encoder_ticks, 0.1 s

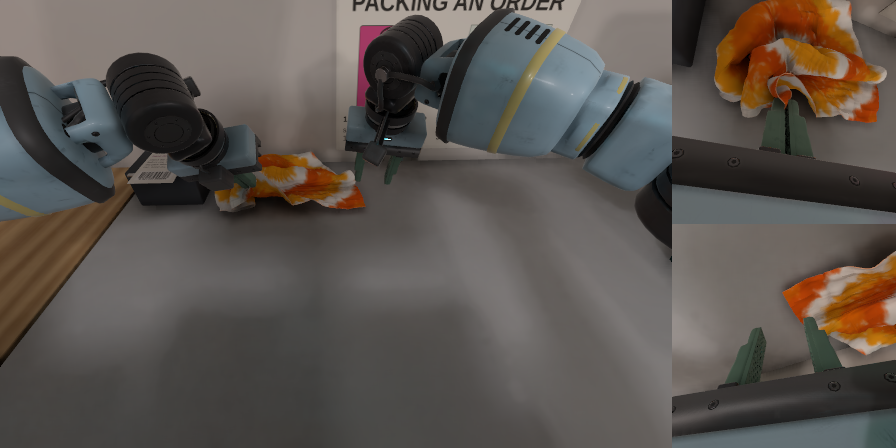R joints 134 13 -89 64 -96 82 -124, 692 -67 75, 30 6 -95, 7 99 8, 41. L joints 128 37 -82 98 66 -74 66, 663 147 84, 57 -15 -81, 0 -98 18, 2. Torso joints 257. Base. Head 0 42. Camera 242 0 364, 74 0 -67, 0 -100 0
3573,2199,1034,2781,958,2985,639,41,3499,2471,1114,3167,2794,1208,2802,2,257,0,0,2048,2046,2525

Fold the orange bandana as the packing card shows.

3564,2147,1017,2735,943,2979,568,41,3499,2472,1115,3167,2794,1209,2803,1,257,0,0,2048,2046,2526
